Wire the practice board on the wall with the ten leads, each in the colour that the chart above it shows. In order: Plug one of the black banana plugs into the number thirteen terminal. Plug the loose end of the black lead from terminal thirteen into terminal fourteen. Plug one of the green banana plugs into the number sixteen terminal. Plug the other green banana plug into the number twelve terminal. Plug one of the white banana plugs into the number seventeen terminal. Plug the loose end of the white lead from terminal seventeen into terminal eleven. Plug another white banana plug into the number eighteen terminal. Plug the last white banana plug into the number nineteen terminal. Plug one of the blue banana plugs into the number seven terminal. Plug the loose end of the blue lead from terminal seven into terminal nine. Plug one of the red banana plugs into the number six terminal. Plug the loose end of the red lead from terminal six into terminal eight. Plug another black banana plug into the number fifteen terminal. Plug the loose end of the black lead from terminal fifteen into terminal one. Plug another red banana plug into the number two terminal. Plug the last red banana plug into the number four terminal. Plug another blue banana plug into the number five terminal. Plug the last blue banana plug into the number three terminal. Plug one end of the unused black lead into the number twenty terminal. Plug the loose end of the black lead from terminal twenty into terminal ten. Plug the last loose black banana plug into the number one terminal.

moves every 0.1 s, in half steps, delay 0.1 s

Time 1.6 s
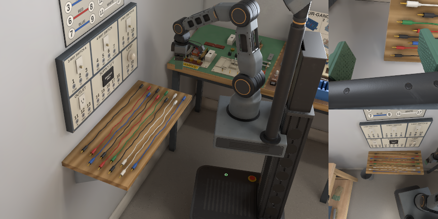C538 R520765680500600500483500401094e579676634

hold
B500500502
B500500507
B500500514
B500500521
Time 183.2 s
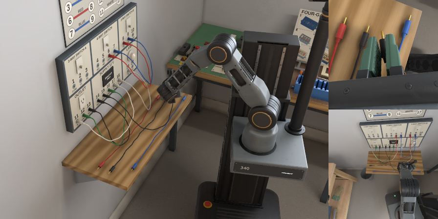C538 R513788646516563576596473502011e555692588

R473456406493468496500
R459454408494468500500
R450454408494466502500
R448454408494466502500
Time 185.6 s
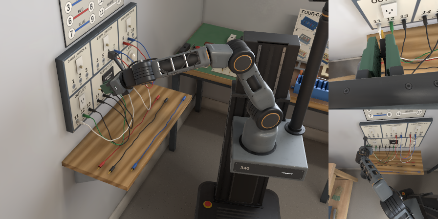C538 R442718559425556535543500590011e562685560

R420514517
R443514511
R471510506501500502500
hold
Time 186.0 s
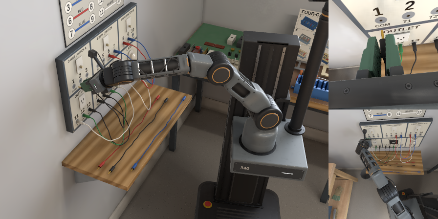C538 R425720562423554535542500591011e546697559

R501500502
hold
hold
hold
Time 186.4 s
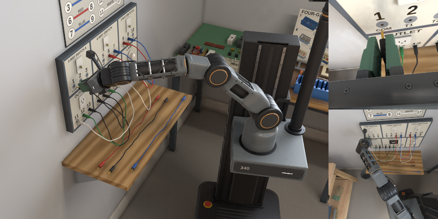C538 R423720562423553535542500591011e545698559

hold
R496500501500502500500
R493500504500506500500
R489502505
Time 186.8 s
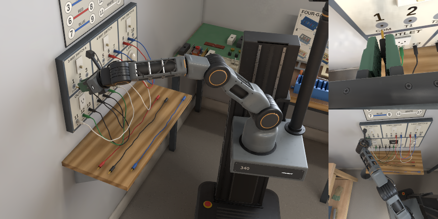C538 R423720563423553536543500590011e545699559

R489500505
R489500505
R487500506
hold
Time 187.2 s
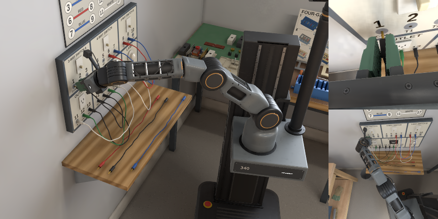C538 R420720564424553537544500590011e542702559

hold
R498500501
hold
R496500501
R491500505501500502500
R484502509
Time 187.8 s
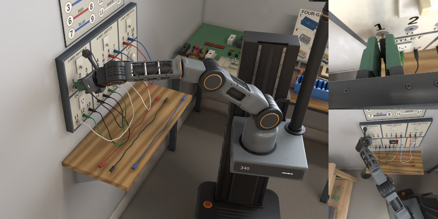C538 R420720564424553537544500590011e541703559

R480502510501500502500
R480502510501500504500
R482502509
R480502510
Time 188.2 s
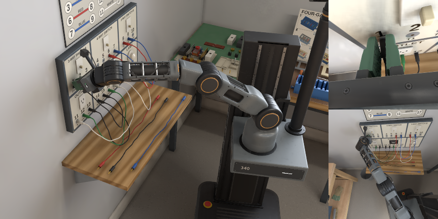C538 R418720565424553537544500590011e538707559

R478504510
R478504510502500506500
hold
hold
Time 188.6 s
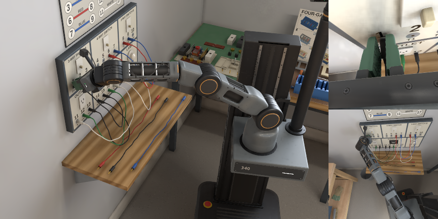C538 R417720565424553537544500590011e537708559

R487502506501500504500
R494502502501500502500
R500502500
R504500501500500500500
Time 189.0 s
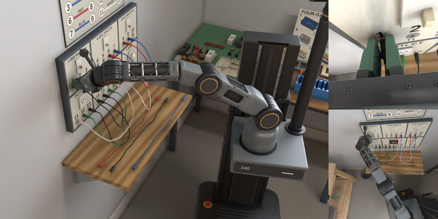C538 R417720565424553537544500590011e538707559

R504500501
R506500498
hold
hold
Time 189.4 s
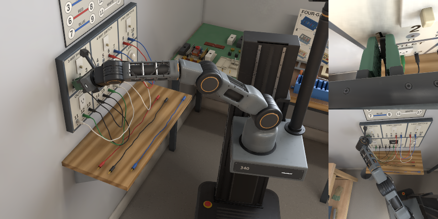C538 R417720565423553537544500590011e539706559

R506500498499500498510
R506500498499500498507
hold
hold
hold
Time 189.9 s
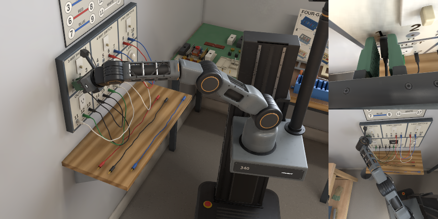C538 R418720565424553537544500590020e539706559

hold
R512494497
R534478489
R560468492498504499506
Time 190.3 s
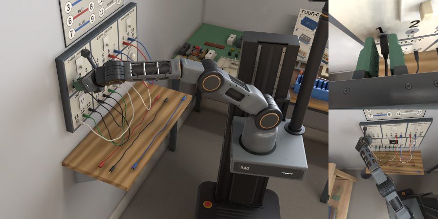C538 R420719564424553537544500590018e540704559

R582472511495512495500
R591482538494518493512
R590492557494522493500
R586498566495524495500
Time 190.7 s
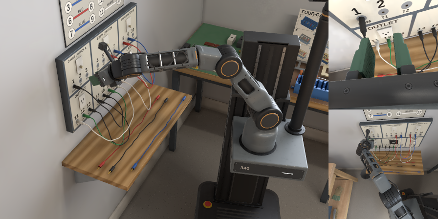C538 R438714568429557542552502585030e554690561

R585500568493526496500
R583500571493528498500
R584504573495530497500
R580508574495530497500
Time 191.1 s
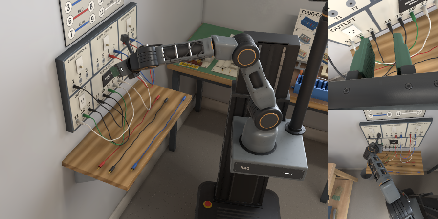C538 R456714583439560552568505573030e569681565

R579514576496532499500
R577520579496532499500
R573526578498534499500
R569532579498534499500
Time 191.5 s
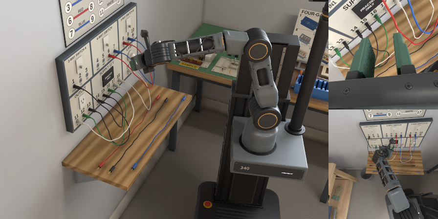C538 R473718599453562563583507556030e580677568

R566538577497536497500
R566538577499536496500
R564536576501536498500
R564536576499536498500
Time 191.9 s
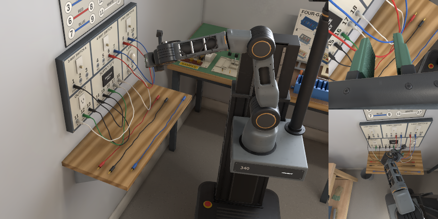C538 R488726616471563572594506532030e584676571

R563536574499536498500
R563536572501536498500
R562536570502534499500
R560536571504534499500
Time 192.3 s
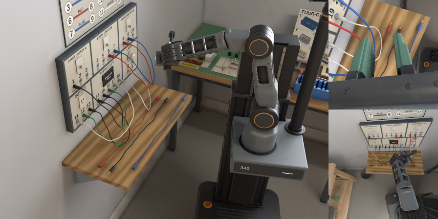C538 R502734632492563577600505506030e584676573

R558538569503536497500
R549548566503534495500
R539564562502532493500
R522580552502528491500
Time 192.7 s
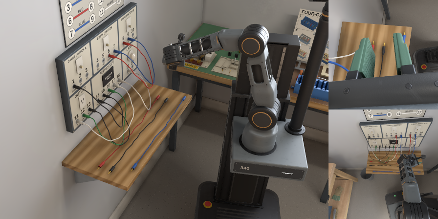C538 R514744647514562577598503480030e579677578

R502590539502522491500
R484594527504518491500
R474594517506514492500
R464594514507510496500
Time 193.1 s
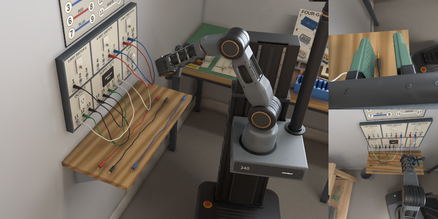C538 R514763655531558575593497464030e564685587

R458592513508508500500
R447584512508506500500
R438572508507504502500
R439556506
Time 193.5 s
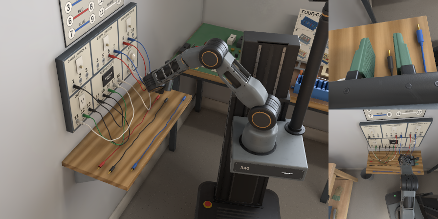C538 R503783658536554576591498458030e547701593

R452540505502500501500
R468524503
R485510500
hold
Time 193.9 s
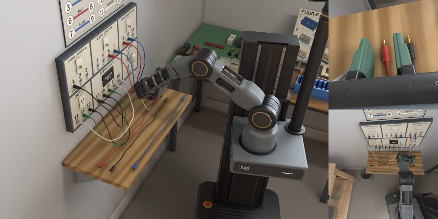C538 R494791659536553577591500458030e538713595

hold
hold
hold
R498518501498490501489
R498538501498484501500
